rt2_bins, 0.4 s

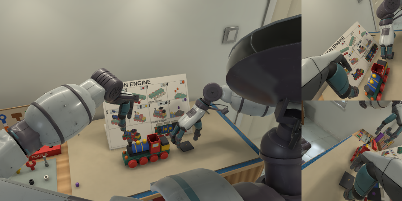R 637 -108 57, -1 0 -100, -8 100 0, 76, tips 21 10 153, 33 106 154, 9 106 154. L 680 160 206, -4 1 -100, -85 52 4, 39, tips 21 -17 153, 21 -99 155, 8 -54 93. Base. Camera -66 326 822, 78 -28 -56, -33 -94 2

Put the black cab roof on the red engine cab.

0 127 129 111 128 128 126 91 128 128 128 128 128 128 128 128 128 128 128 128 128 128 128 171 128 128 128 128 128 128 128 128 128 128 128 128
